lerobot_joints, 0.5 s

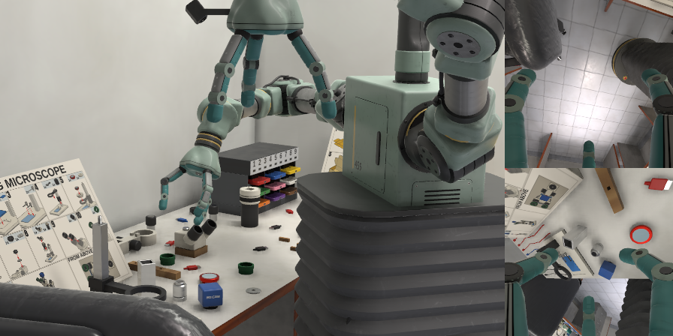R joints 40 87 -46 131 -112 65 40, 394 -323 170, 37 37 -85, -92 30 -26, 89, tips 0 -53 147, 46 26 147, -46 26 147. L joints 151 50 -127 75 -119 148 -131, 426 419 506, -1 0 -100, 0 -100 0, 142, tips 0 82 147, 71 -41 147, -71 -41 147. Torso joints 334. Base. Camera 692 1380 638, -25 -95 -21, -97 25 2
{"right_j1.pos": 39.7, "right_j2.pos": 87.0, "right_j3.pos": -45.7, "right_j4.pos": 131.4, "right_j5.pos": -112.2, "right_j6.pos": 64.8, "right_j7.pos": 40.0, "right_grip.pos": 63, "right_thumb_x.pos": 0.0, "right_thumb_y.pos": -53.0, "right_thumb_z.pos": 146.7, "right_index_x.pos": 45.6, "right_index_y.pos": 26.4, "right_index_z.pos": 146.7, "right_middle_x.pos": -45.6, "right_middle_y.pos": 26.1, "right_middle_z.pos": 146.6, "left_j1.pos": 151.2, "left_j2.pos": 49.5, "left_j3.pos": -126.7, "left_j4.pos": 75.3, "left_j5.pos": -118.7, "left_j6.pos": 148.4, "left_j7.pos": -131.0, "left_grip.pos": 100, "left_thumb_x.pos": 0.0, "left_thumb_y.pos": 82.0, "left_thumb_z.pos": 146.6, "left_index_x.pos": 71.1, "left_index_y.pos": -41.1, "left_index_z.pos": 146.5, "left_middle_x.pos": -71.1, "left_middle_y.pos": -41.0, "left_middle_z.pos": 146.5, "t1.pos": 333.7, "forward.pos": 0.0, "left.pos": 0.0, "turn_left.pos": 0.0}

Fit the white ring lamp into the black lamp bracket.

{"right_j1.pos": 34.9, "right_j2.pos": 112.2, "right_j3.pos": -60.1, "right_j4.pos": 135.2, "right_j5.pos": -94.4, "right_j6.pos": 45.1, "right_j7.pos": 25.0, "right_grip.pos": 63, "right_thumb_x.pos": 0.0, "right_thumb_y.pos": -53.2, "right_thumb_z.pos": 146.7, "right_index_x.pos": 45.1, "right_index_y.pos": 26.0, "right_index_z.pos": 146.7, "right_middle_x.pos": -45.2, "right_middle_y.pos": 26.2, "right_middle_z.pos": 146.7, "left_j1.pos": 151.0, "left_j2.pos": 49.4, "left_j3.pos": -126.7, "left_j4.pos": 75.1, "left_j5.pos": -118.7, "left_j6.pos": 148.4, "left_j7.pos": -131.0, "left_grip.pos": 100, "left_thumb_x.pos": 0.0, "left_thumb_y.pos": 82.0, "left_thumb_z.pos": 146.6, "left_index_x.pos": 71.1, "left_index_y.pos": -41.1, "left_index_z.pos": 146.5, "left_middle_x.pos": -71.1, "left_middle_y.pos": -41.1, "left_middle_z.pos": 146.5, "t1.pos": 333.7, "forward.pos": 0.0, "left.pos": 0.1, "turn_left.pos": 0.0}
